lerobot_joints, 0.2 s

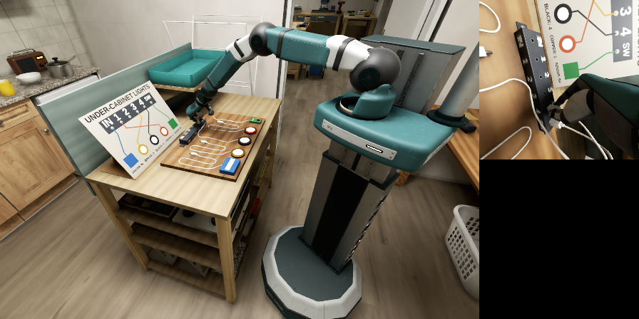R joints 74 76 59 5 -49, 245 -715 73, -38 -33 -87, 79 -60 -12, 0, tips 17 36 124, 16 58 125, 7 45 63. Torso joints 822. Base. Camera 696 268 644, -46 -63 -62, -80 60 -2
{"j1.pos": 74.3, "j2.pos": 76.4, "j3.pos": 58.7, "j4.pos": 5.0, "j5.pos": -48.9, "grip.pos": 0, "thumb_x.pos": 16.5, "thumb_y.pos": 36.3, "thumb_z.pos": 124.4, "index_x.pos": 15.7, "index_y.pos": 58.1, "index_z.pos": 125.1, "middle_x.pos": 6.9, "middle_y.pos": 45.2, "middle_z.pos": 62.8, "t1.pos": 822.0, "forward.pos": 0.0, "left.pos": 0.0, "turn_left.pos": 0.0}

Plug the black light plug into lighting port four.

{"j1.pos": 74.5, "j2.pos": 77.6, "j3.pos": 58.0, "j4.pos": 5.1, "j5.pos": -49.1, "grip.pos": 0, "thumb_x.pos": 19.5, "thumb_y.pos": 59.1, "thumb_z.pos": 115.4, "index_x.pos": 20.8, "index_y.pos": 34.8, "index_z.pos": 115.5, "middle_x.pos": 6.9, "middle_y.pos": 45.3, "middle_z.pos": 62.7, "t1.pos": 821.5, "forward.pos": 0.1, "left.pos": 0.0, "turn_left.pos": 0.0}
